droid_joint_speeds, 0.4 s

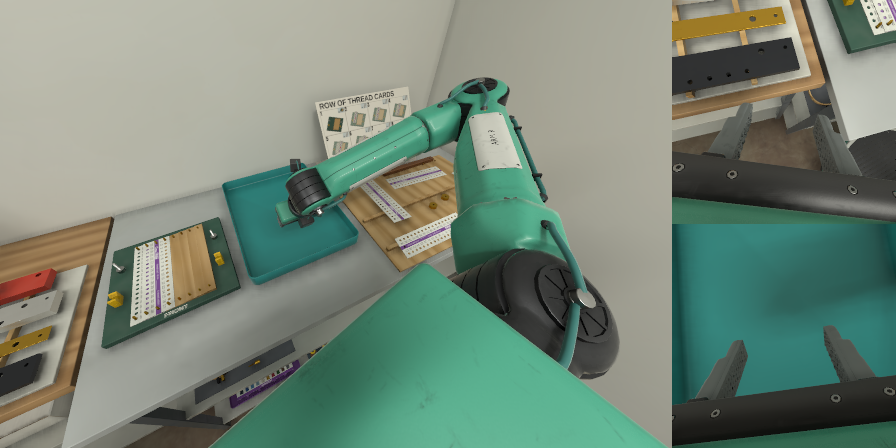R joints 107 55 -117 133 -127 74 96, 532 -247 899, 55 -9 -83, -18 -98 -1, 75. L joints 62 101 -68 126 -81 45 -13, 467 433 932, 50 -35 -79, -57 -82 0, 60. Torso joints 553. Base. Head -39 46. Camera 116 -50 1345, 53 -44 -72, -63 -77 0

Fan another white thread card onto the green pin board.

[0.15, 0.95, -0.14, 0.17, -0.05, -0.20, -0.75, 0.32, 0.00, 0.00, -0.01, 0.00, 0.00, -0.01, 0.00, 0.45, 0.003, 0.000, 0.000, 0.000, 0.00, 0.00]
